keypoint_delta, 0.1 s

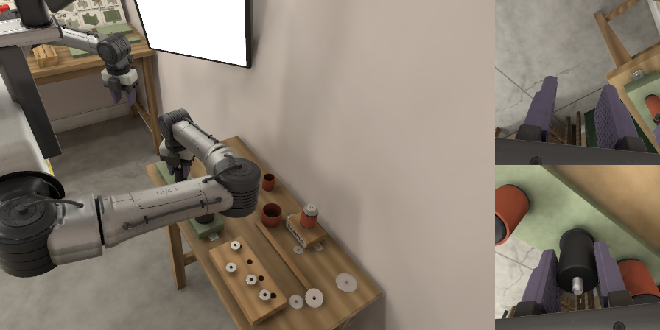R -164 763 796, 0 100 0, 98 0 -18, 33. L -366 653 1007, 0 100 0, 97 0 -24, 39. Base. Camera 842, 4 67 74, 100 -6 0

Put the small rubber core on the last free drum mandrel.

R500505500510500498490500502 L500500500 B500500500
